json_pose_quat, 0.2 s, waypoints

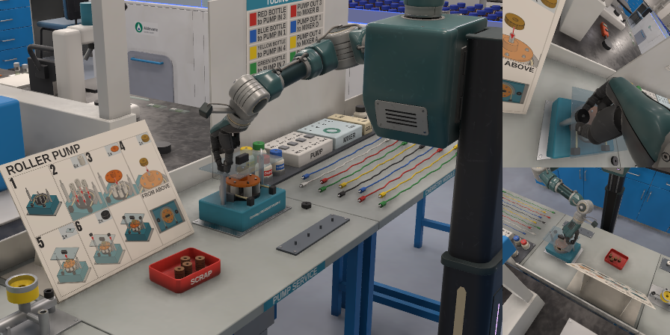R 545 -15 162, 0 0 -100, 91 -41 0, 11, tips 15 29 124, 15 64 125, 7 45 63, -10 43 56, -22 42 51. Base. Camera -528 1342 768, 56 -76 -33, -81 -59 0
{"arm": {"position": [0.545, -0.015, 0.162], "rotation": [0.000, 0.840, 0.543, 0.000], "gripper": 0.011, "thumb": [0.015, 0.029, 0.124], "index": [0.015, 0.064, 0.125], "middle": [0.007, 0.045, 0.063], "ring": [-0.010, 0.043, 0.056], "little": [-0.022, 0.042, 0.051]}, "base": [0.000, 0.000, 0.000]}

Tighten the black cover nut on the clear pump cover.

{"arm": {"position": [0.546, -0.013, 0.162], "rotation": [0.004, 0.953, 0.303, 0.000], "gripper": 0.000, "thumb": [0.018, 0.044, 0.120], "index": [0.017, 0.049, 0.120], "ring": [-0.010, 0.044, 0.055]}}
